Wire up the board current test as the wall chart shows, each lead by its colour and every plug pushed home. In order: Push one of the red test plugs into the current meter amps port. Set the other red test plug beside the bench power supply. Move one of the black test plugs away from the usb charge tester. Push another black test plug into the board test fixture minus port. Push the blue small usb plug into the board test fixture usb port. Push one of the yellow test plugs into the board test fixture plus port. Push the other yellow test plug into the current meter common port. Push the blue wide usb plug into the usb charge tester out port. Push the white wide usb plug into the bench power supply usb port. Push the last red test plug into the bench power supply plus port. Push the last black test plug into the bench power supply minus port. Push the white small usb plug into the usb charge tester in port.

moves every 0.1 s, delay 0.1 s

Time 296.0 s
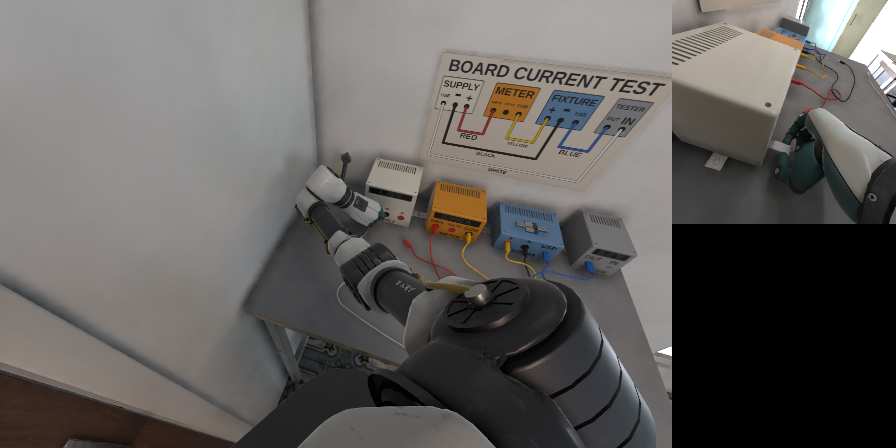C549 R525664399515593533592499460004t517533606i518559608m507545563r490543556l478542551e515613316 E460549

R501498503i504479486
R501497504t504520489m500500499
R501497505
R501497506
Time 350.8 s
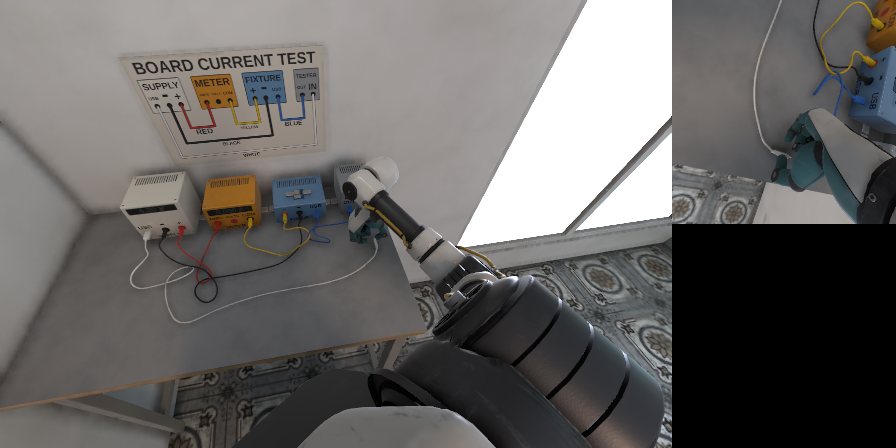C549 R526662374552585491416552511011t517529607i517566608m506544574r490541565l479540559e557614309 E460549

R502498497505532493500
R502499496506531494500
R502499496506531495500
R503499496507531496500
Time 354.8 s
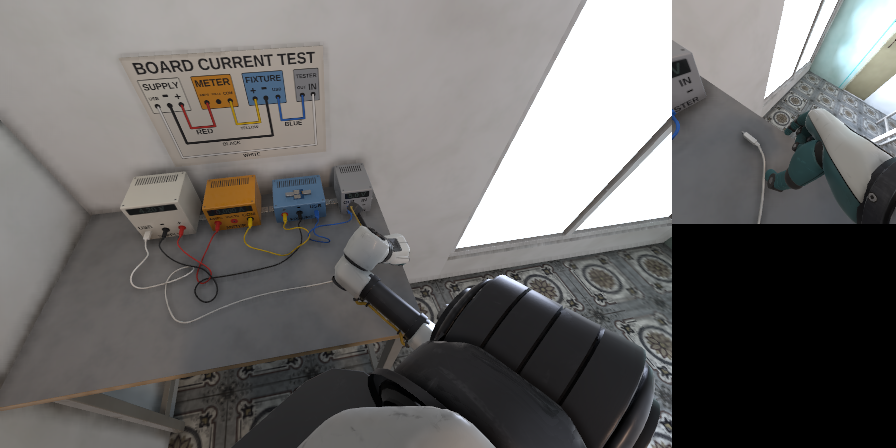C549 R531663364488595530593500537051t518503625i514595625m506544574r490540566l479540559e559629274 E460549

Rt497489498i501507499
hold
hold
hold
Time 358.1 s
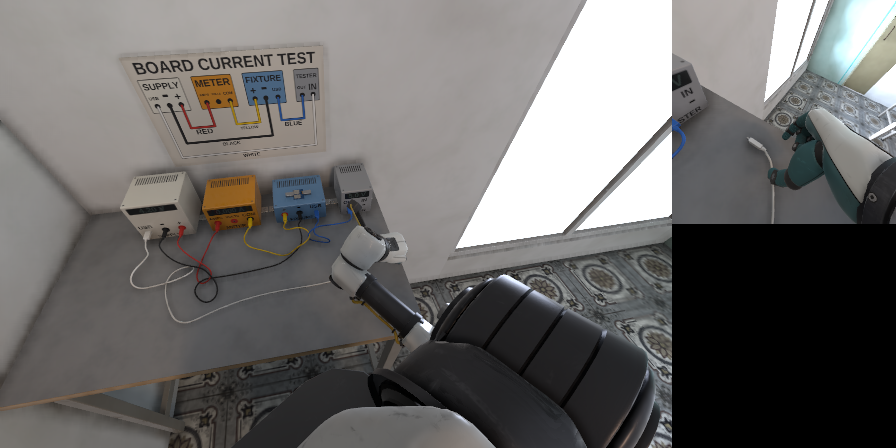C549 R531663367488592536595500531031t515515624i515577625m506544574r490540566l479540559e556629275 E460549

R498499505503504500500t500508500i500495500
R497499505503504501500t500508500i500494500
R497499505503503501500t501502499i501495499
R498499504503503501500t500503500i500497500
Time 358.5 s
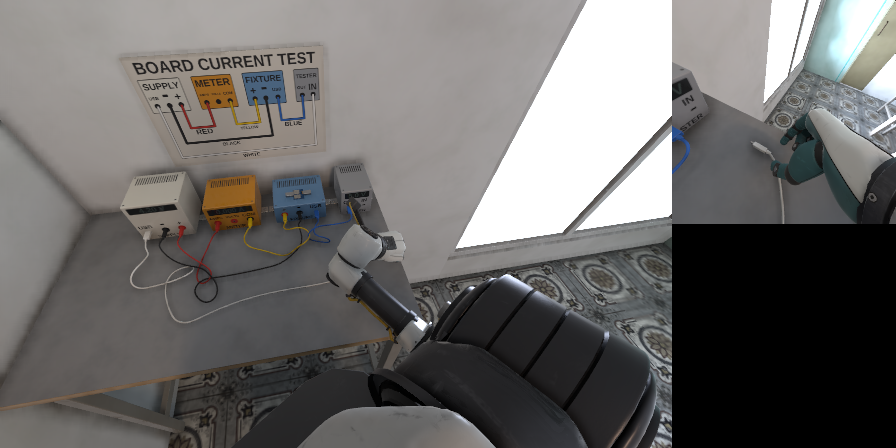C549 R530663369489591540597500526016t515525625i515568626m506544574r490540566l479540559e553630276 E460549

R498499504503503501500t500505499i500495499
R497499505503503501500t501512497i501490497m500500497r500500497l500500498
R497500505503503500500t500501500i500498500m501500500r500501500l500499500
R497499504503503500500i499504501m500500501r500500501
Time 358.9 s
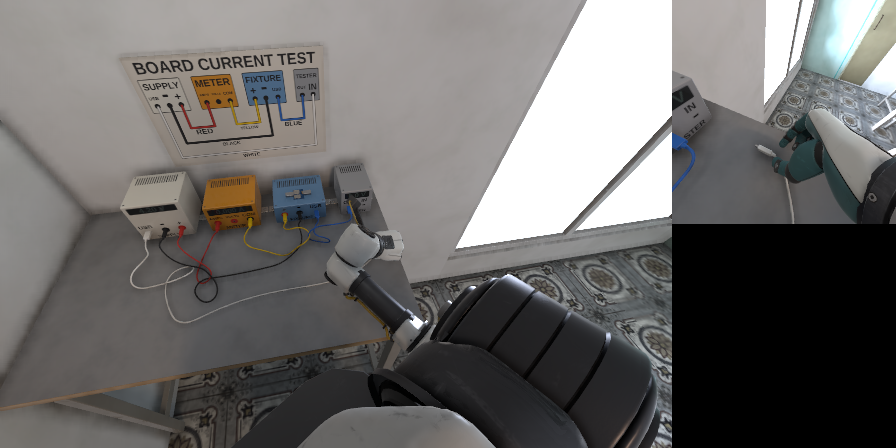C549 R529663372490589544598500522006t515532623i516560624m506544574r490540565l479540559e551631277 E460549

R498499504503503500500i499507502
R497499505503503501500
R497500505503503501500
R497500504503503500500
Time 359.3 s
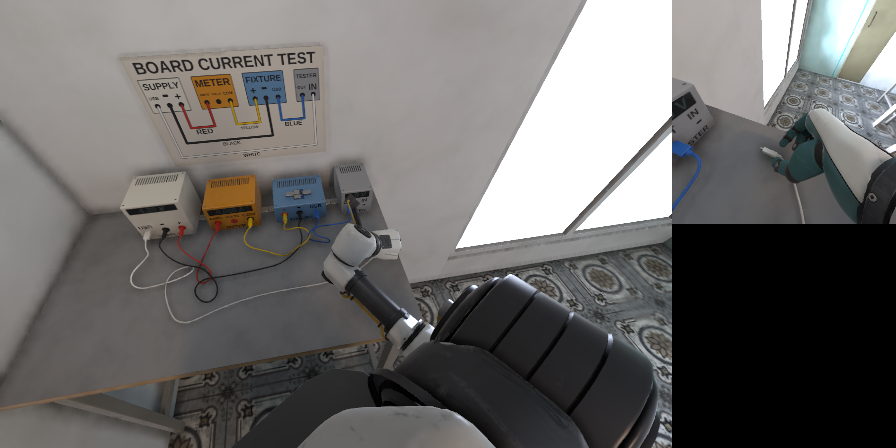C549 R529663374491587548598500518010t515529624i515564625m506544575r490540566l479539559e549631278 E460549

R498504503502503500500
R498507502502502500500
R499509501
R499509500
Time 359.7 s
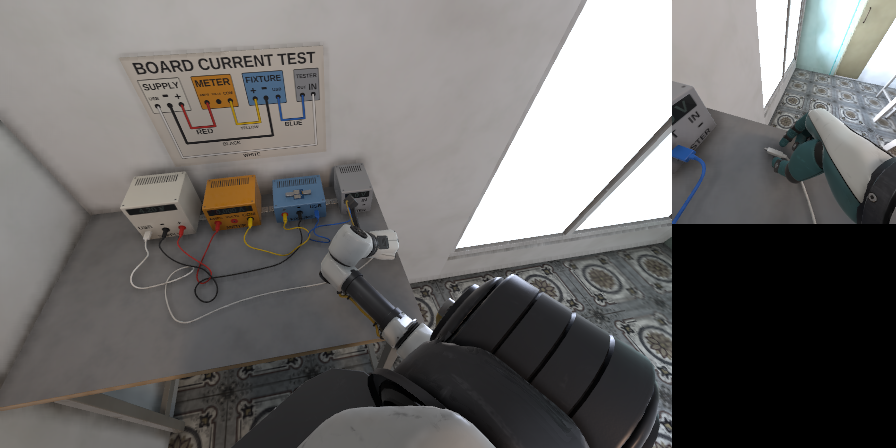C549 R528665375493586551599500514010t515529624i515564625m506544575r490540566l479539559e546632278 E460549

hold
hold
R499499500
hold
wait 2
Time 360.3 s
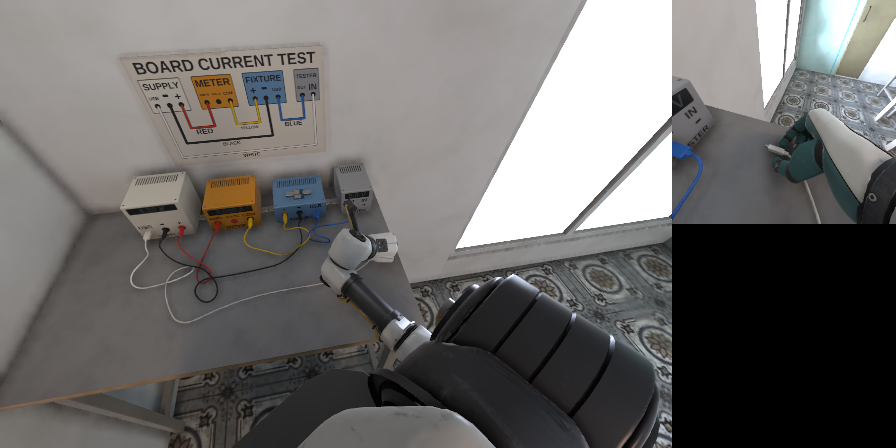C549 R528668376493585552599500514010t515529624i515564625m506544575r490540566l479539559e546632278 E460549

Rt500504500i500495500
hold
Rt500504500i501495500
Rt500504500i501494500
Rt499504500
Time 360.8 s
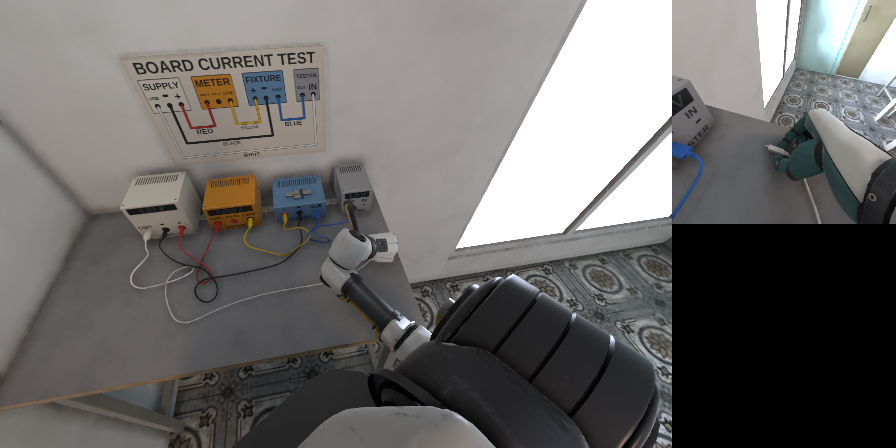C549 R528668376493585552599500514004t516533624i516559626m506544575r490540566l479539559e546632278 E460549

Rt499504500i500494500
Rt499504500i500496500
Rt500504499i501494498m500500499r500500499
Rt500509497i502489496m500500497r500500497l501501498
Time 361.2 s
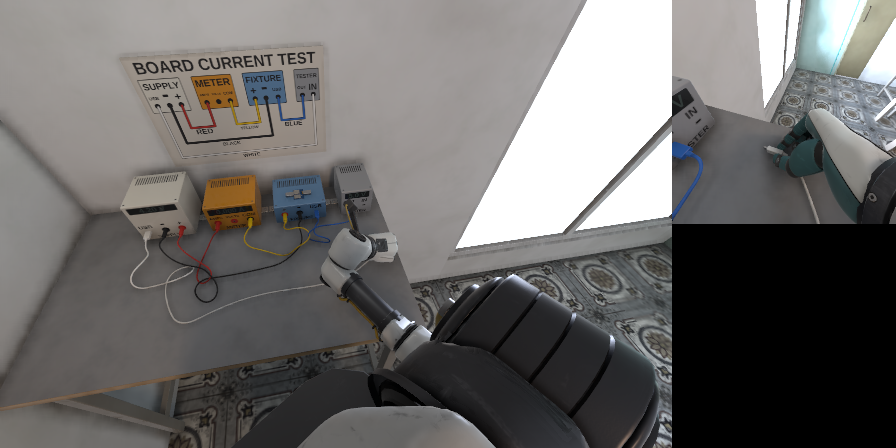C549 R528668376493585552599500514000t515535625i516556627m506544575r490540566l479539559e546632278 E460549

Rt500507497i501492496
R500497500t500506498i501494498m500500497r500500497l501501497
R500494499i501495498m500500497r500500497
R499488499m500500497r500500497l500500498
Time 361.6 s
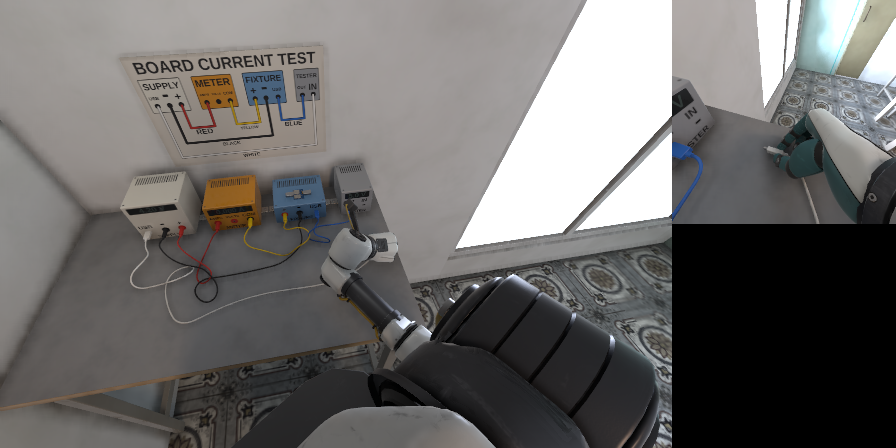C549 R528667376493585552599500514000t515536624i516555626m506544571r490540563l479540557e546632278 E460549

R499484499m500500497r500500497l500500498
R499482500
R499484500m500500497r500501498l500501498
R499488500
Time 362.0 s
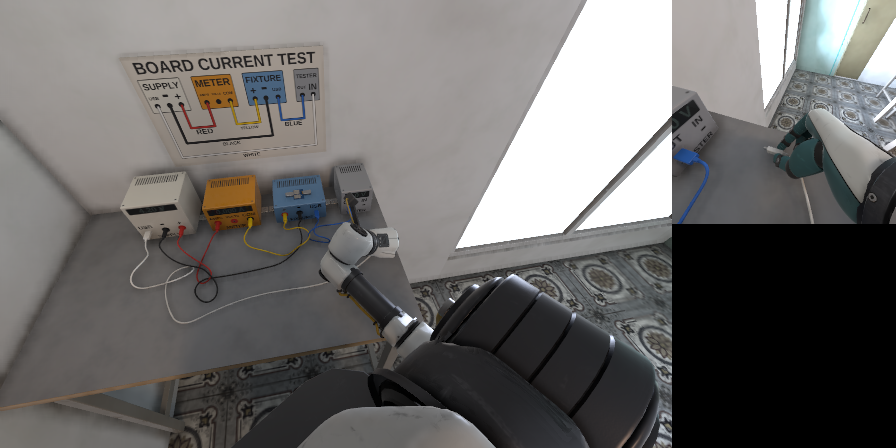C549 R528662376493585552599500514000t515536624i516555626m506544568r490540560l479540554e547631279 E460549

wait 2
Rr500501499
hold
R499498499
B498495496
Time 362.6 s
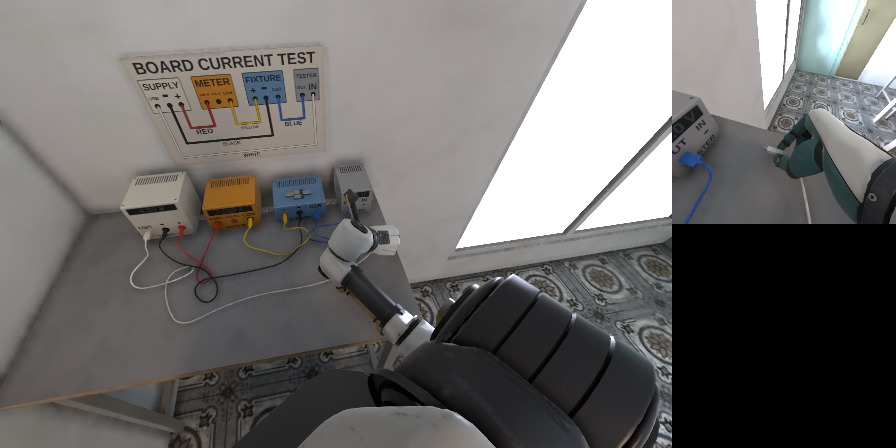C549 R528660376493585552599500514000t515536624i516555626m506544566r490541558l478541553e547631279 E460549

B494487489
B489479482
B485473477
B483469474
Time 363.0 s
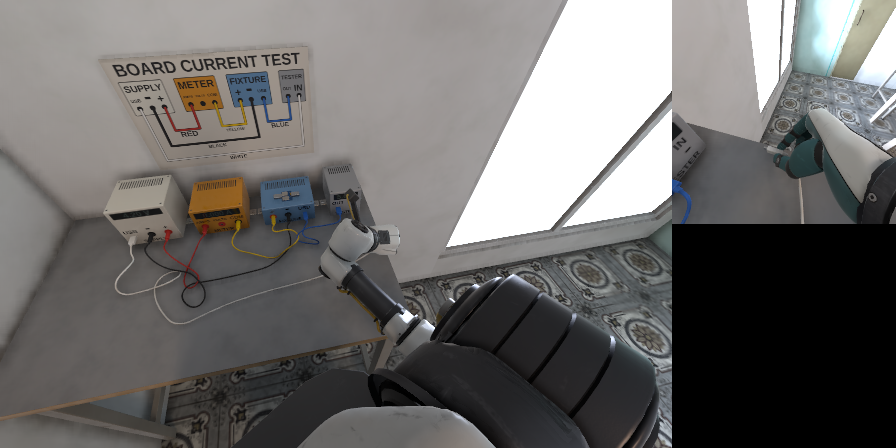C549 R529660376493585552599499514000t515536624i516555626m506544566r490541558l478541553e547631280 E460549

B483469474
R498498499 B485471475
B488477480
B492484486
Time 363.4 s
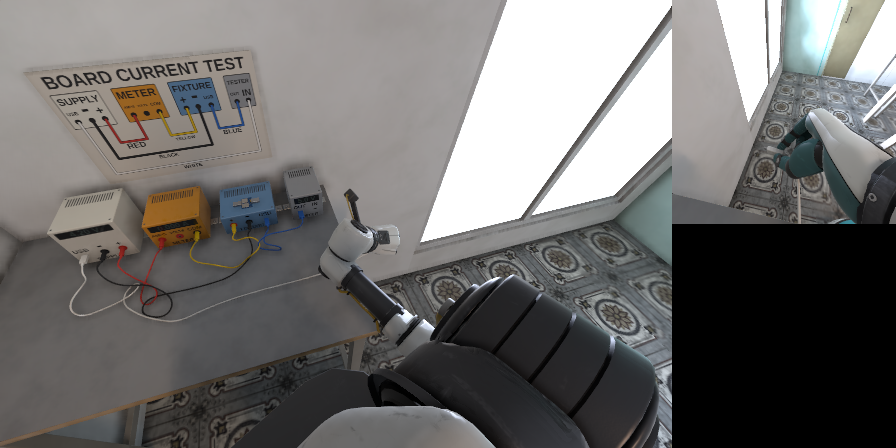C549 R528660376493585552599500514000t515536624i516555626m506544566r490542558l478541553e544631279 E460549

hold
hold
hold
B500500500 E504500
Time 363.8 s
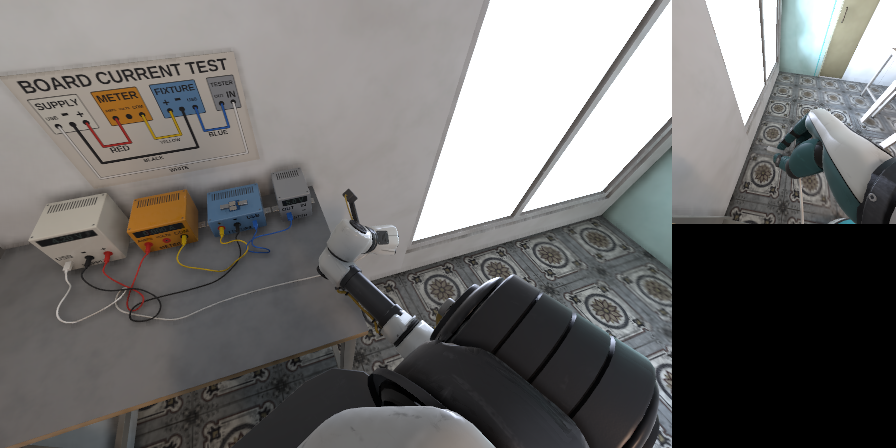C549 R527660375493585552599500514000t515536624i516555626m506544566r490542558l478541553e546631279 E460549

E524500
E555500
E586500
E603500
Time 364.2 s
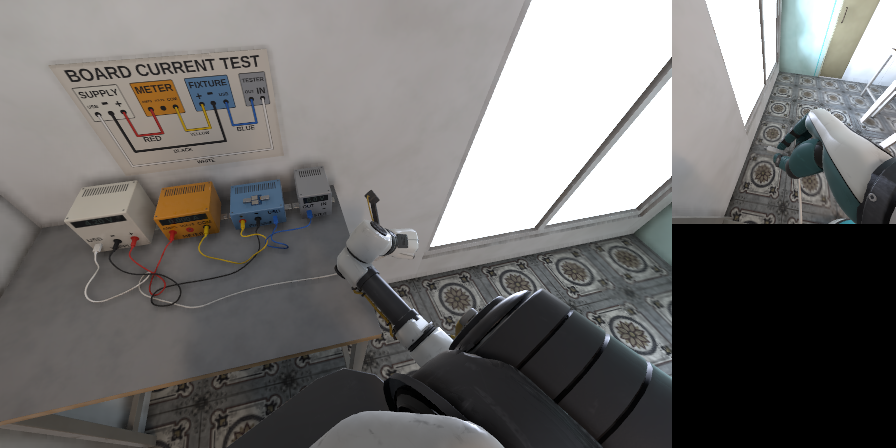C549 R547660371499585552600500501000t515536624i516555626m506544566r490542558l478541553e553631273 E467549

Rt502505498 E600500
E575500
hold
hold
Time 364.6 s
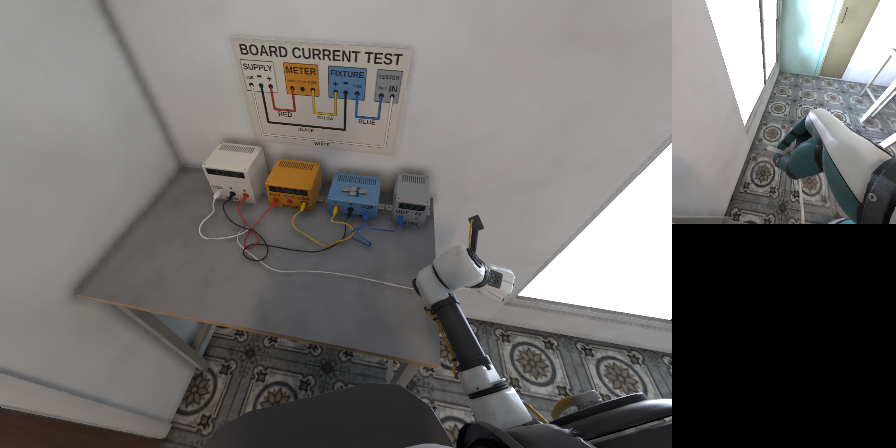C549 R597660341519585548593500463000t516535624i516555625m506544566r490542558l478541553e565631248 E490549

hold
hold
hold
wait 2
R494498506500500508500
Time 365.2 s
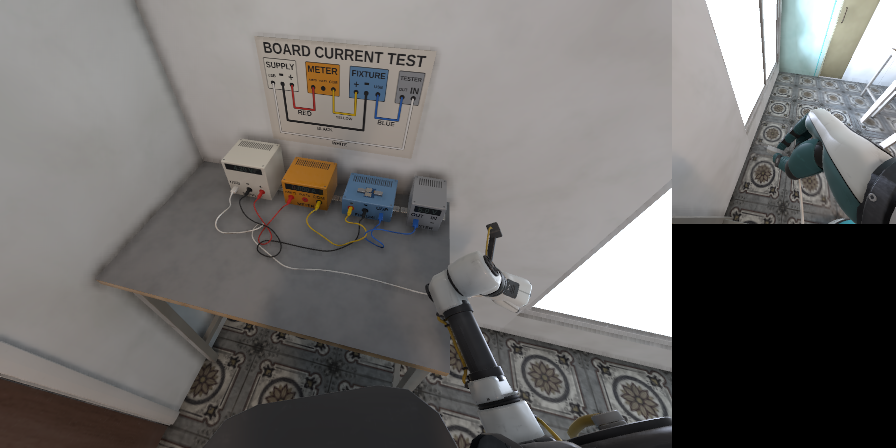C549 R601660338521585548591500459000t516535624i516555625m506544566r490542558l478541553e566631246 E492549

R489497512499501516500
R485495519499501523500t500506499i501494498r500501500
R482496521500501527500t500508498i501492497m500501498r500501499l500501499
R480496522502501529500t500509498i501491497
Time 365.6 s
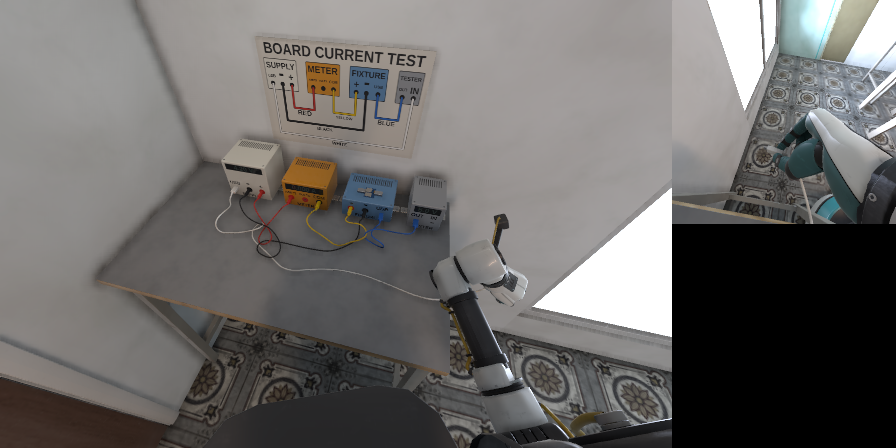C549 R597660342505588547589517458000t516535624i516555625m506544566r490542558l478541553e569630251 E492549

R480497522503502530500t501510497i502490496m500501498r499501498l500501498
R480497521504502529500t501512496i502488495
R480498521506501529500t501513496i502487495m500500499
R479498521508501529500
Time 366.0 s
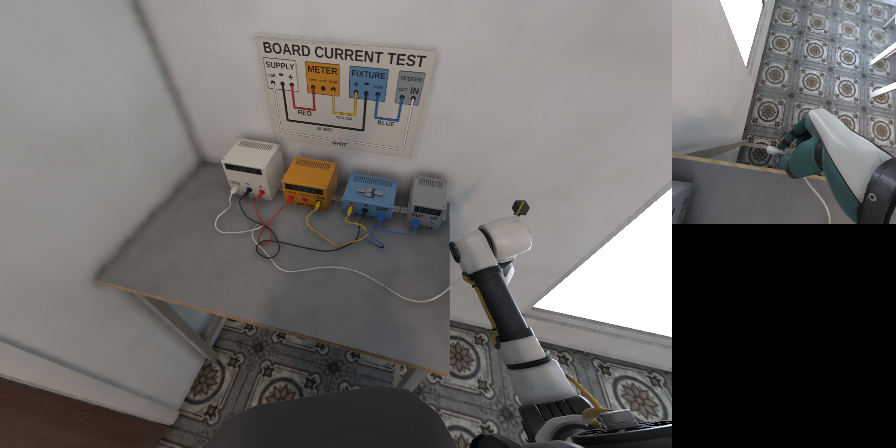C549 R588659351472581551574553458000t516536624i516554625m506545564r490543556l478542551e579624258 E492549

R479499521509501528500m500500499
R479499520511501528500
R479500520512501527500
R479500520514502526500
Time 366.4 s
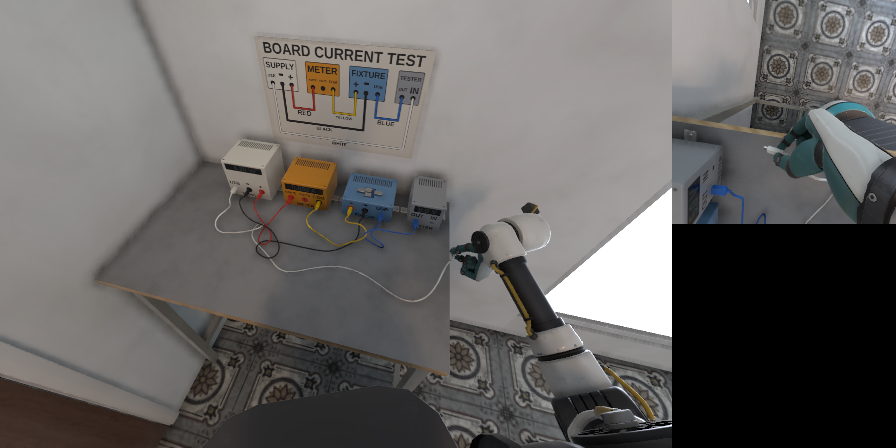C549 R578658360444557561546582466000t516537624i516555625m506545563r489543556l478542551e588618259 E492549

R479501521515502525500
R482504521515502522500
R486508522513501519500
R492512518508501511500
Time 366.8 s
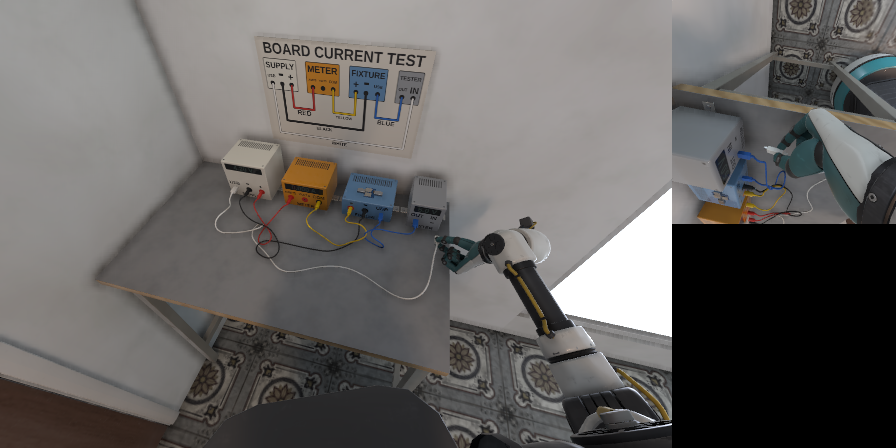C549 R569658370432522570514598483000t516537624i516555625m506545563r489543556l478542551e590617259 E492549

R497513513504501505500
R500509506
R500503502t501508497i502491496
Rt500504499i501494498
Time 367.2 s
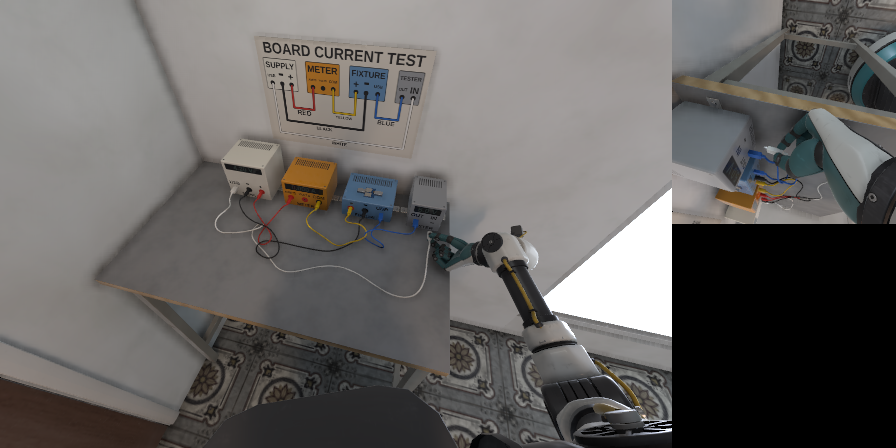C549 R568662375431508572503600491000t516537624i516555625m506545563r489543556l478542551e585619263 E492549

R499498499m500499501r500500501l501500501
Rl501499501
Rt501505498i501494498m500499502
hold
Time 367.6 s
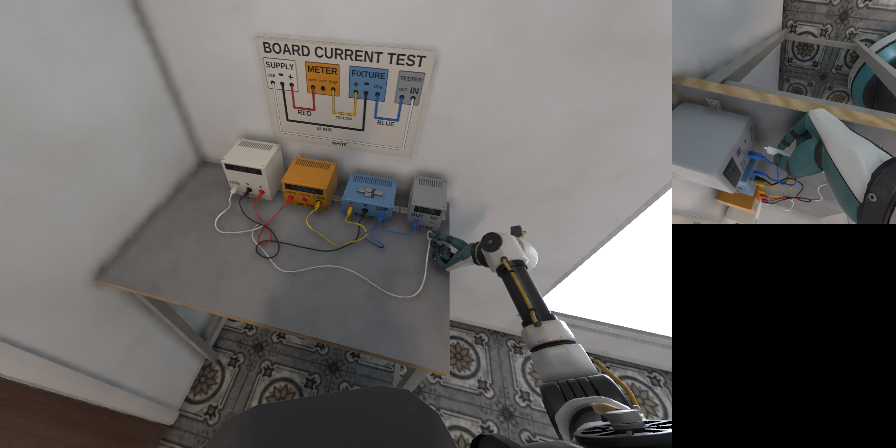C549 R568662376431509572503600491000t515536624i516555625m506545564r490543557l478542552e585619263 E492549

hold
hold
hold
R500498498
hold
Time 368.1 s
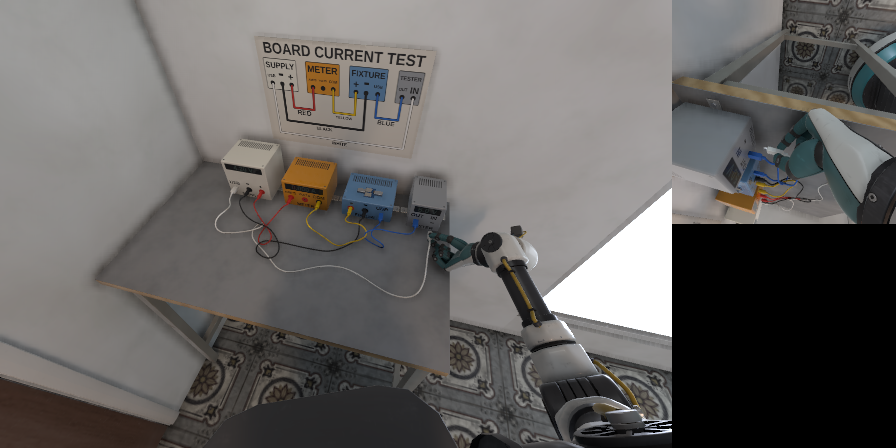C549 R568662376431509572503600491000t516536624i516555625m506544565r490543557l479541552e585619263 E492549

hold
hold
R502501505502500498500
R505502510503499497500
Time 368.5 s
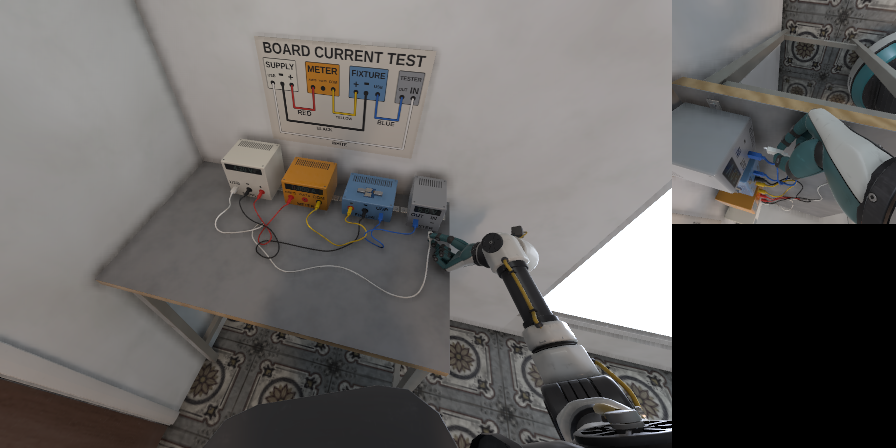C549 R568662375431509572503600491000t516536624i516555625m506544565r490543557l479541552e585619263 E492549

R505502513
R503500513501500499500
R501499511
R501499509t501507498i501493497
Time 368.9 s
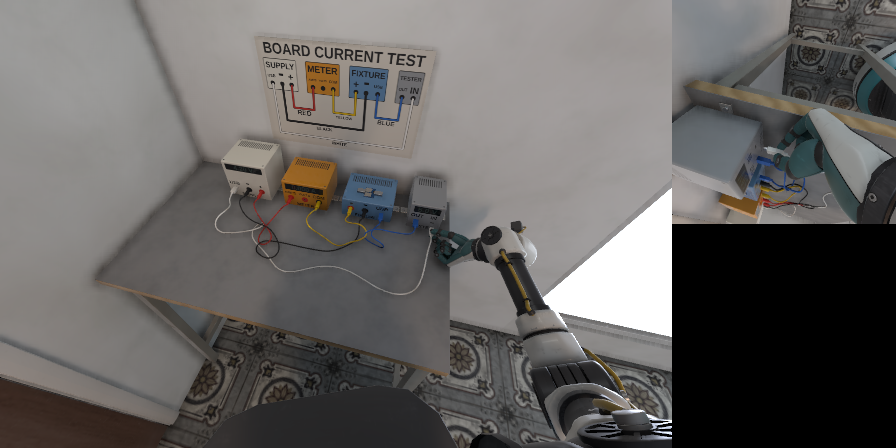C549 R570663381431509572506600494000t516536624i516555625m506544565r490543557l479541552e583618268 E492549

Rt501508498i501492497m500501499
Rt501510497i501491496r500500499l500501499
Rt501509497i501491497m500501498
Rt502510497i502490497
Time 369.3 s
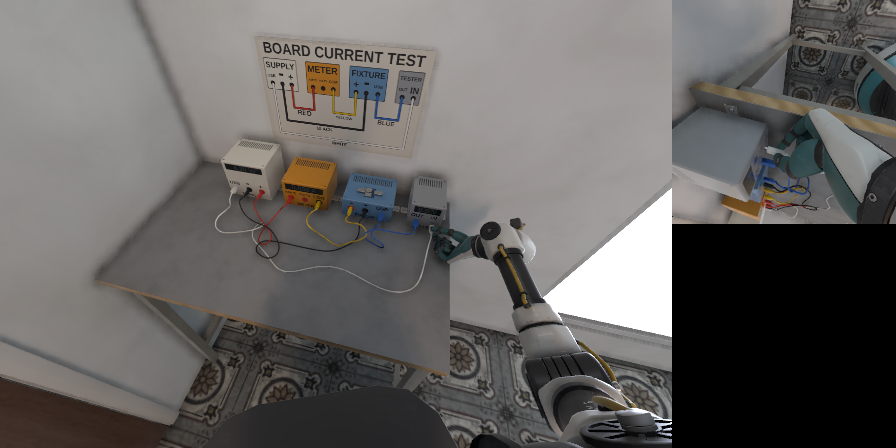C549 R571663383431509572506600494000t516536624i516554625m506545564r490543557l478542552e582618271 E492549

Rt502511496i502489496
Rt501508498i501491497
Rt501509497i501490496
Rt501510497i502489496
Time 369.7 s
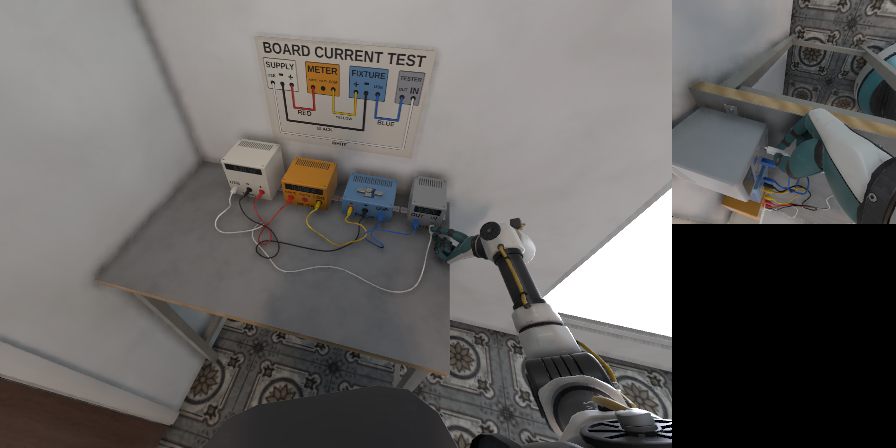C549 R571663383431509572506600494000t516536624i516554625m506545563r490543556l478542551e582618271 E492549

Rt501512496i502488495
R499498500t501513496i502487495
R499498501t502513496
R500497501t502511497i502490496r500501499
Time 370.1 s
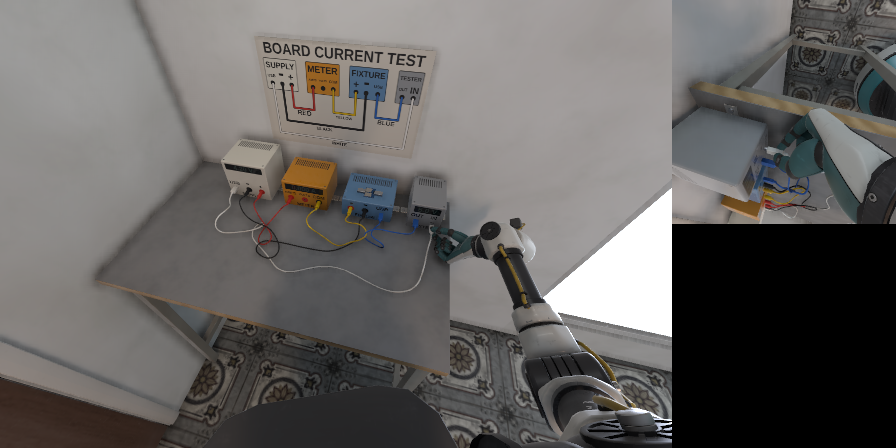C549 R571663383431509572506600494000t516536624i516554625m506545563r490543556l478542551e582618271 E492549

R500497502t501508498i501491497
R500498502
R499498502t501505498i501495498
R499498502m500499501r500499501l500499501
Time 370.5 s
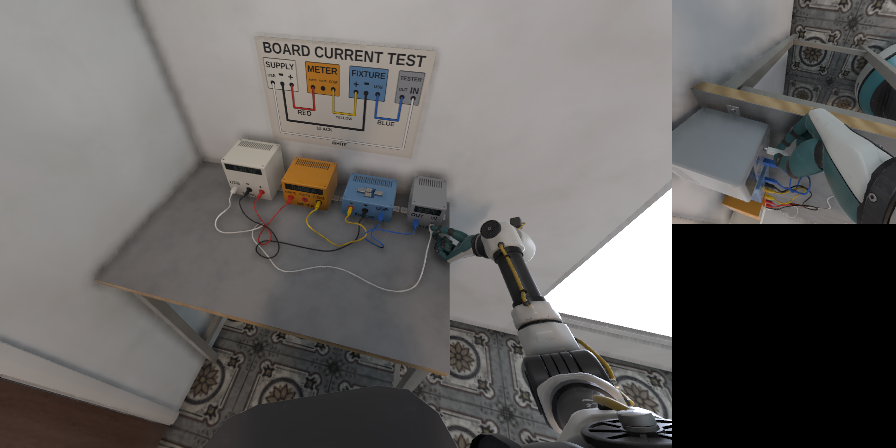C549 R571663383431509572506600494000t515536624i516555626m506545563r490543556l478542551e581617272 E492549

R500498503t502506498i501493497
R500498503i501493498
Rt502507498i501492497l501500500
Rt503508498i502491497
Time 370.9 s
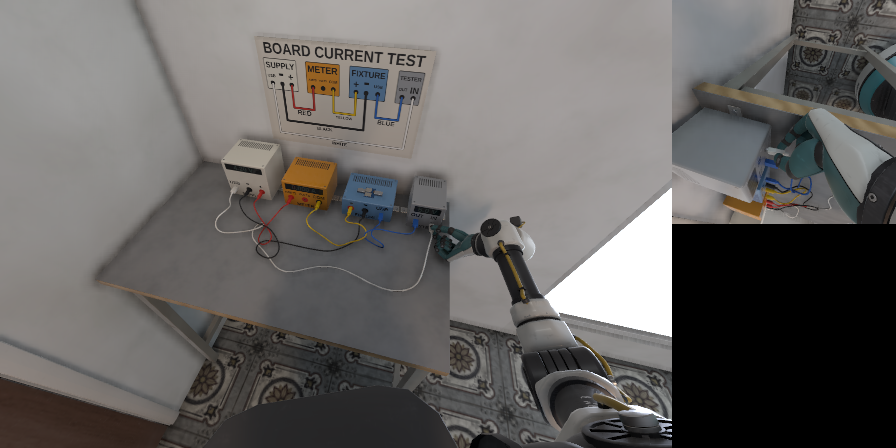C549 R571663384431509572506600494000t515536623i516555625m506544564r490542557l478541552e581617273 E492549

Rt503510497i502489496m500501499r500501499
Rt503511497i502488496l500501499
Rt503512496i502486495
hold
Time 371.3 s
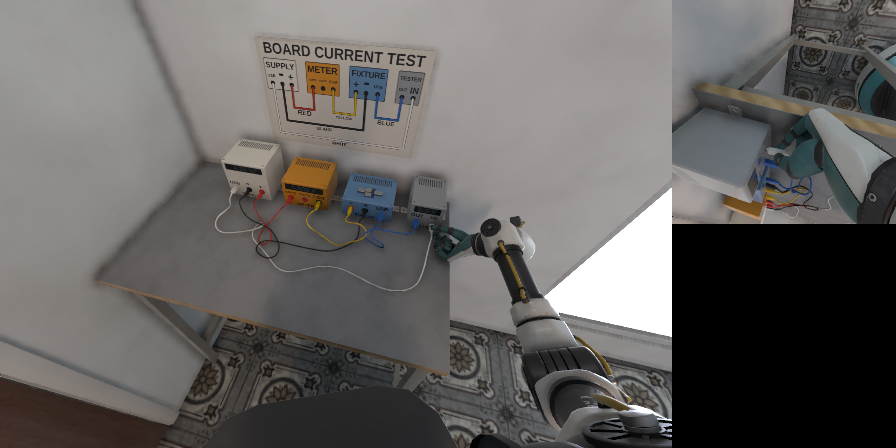C549 R571663384431509572506600494000t515537624i516555625m506545563r490543556l478542551e581617273 E492549

Rt508511496
hold
hold
hold
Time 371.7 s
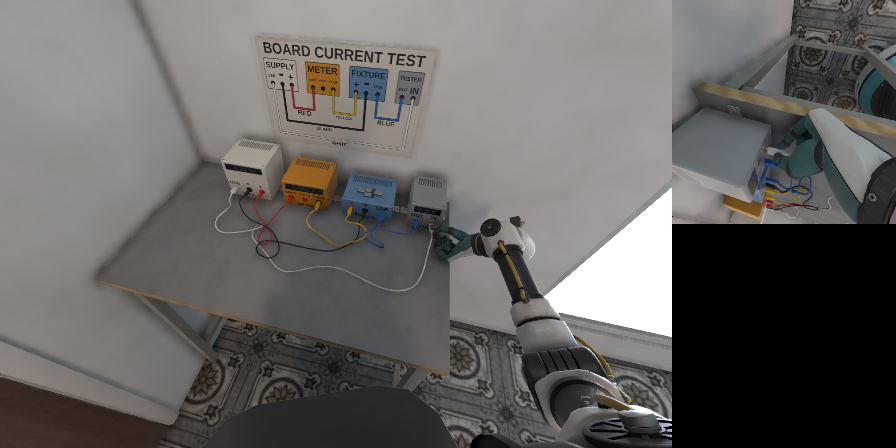C549 R571663384431509572506600494000t517536624i516554625m506545563r490543556l478542551e581617273 E492549

Ri502487495
hold
hold
hold
hold
